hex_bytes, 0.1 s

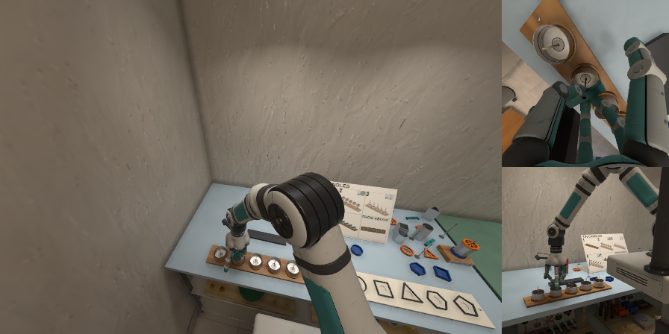R -58 782 398, -3 100 -4, 98 2 -20, 12, tips 0 -14 147, 90 -29 145, 8 11 146, -8 11 146, -90 -29 145. Base. Camera 1709, 0 59 81, 100 0 0

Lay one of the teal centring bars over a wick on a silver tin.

7FF802837800800800FFF800800800800800800800800800800800800800800800800800800
